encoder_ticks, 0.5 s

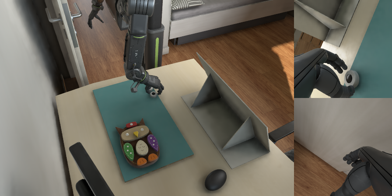R joints 82 128 -132 131 50 -31 19, 161 -427 688, -28 2 -96, 96 -1 -28, 81, tips 13 -10 103, 18 89 104, 3 90 105, -11 90 102, -24 88 86. L joints -12 128 -64 131 98 -47 164, 60 475 774, -10 -23 -97, 93 -36 -1, 35, tips 13 -16 104, 20 -64 105, 5 -65 105, -8 -34 55, -18 -33 50. Torso joints 614. Base. Camera 371 1176 1571, -25 -63 -74, -93 36 0
2978,3501,545,3533,2621,1696,2262,81,13,-10,103,18,89,104,3,90,105,-11,90,102,-24,88,86,1909,3508,1319,3538,3165,1509,3916,35,13,-16,104,20,-64,105,5,-65,105,-8,-34,55,-18,-33,50,614,0,0,2048

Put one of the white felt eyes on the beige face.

2978,3500,545,3533,2622,1696,2262,81,13,-10,103,18,89,104,3,90,105,-11,90,102,-24,88,86,1897,3486,1327,3527,3147,1511,3936,16,13,-25,103,19,-56,104,5,-56,104,-8,-34,54,-17,-33,49,614,0,0,2048
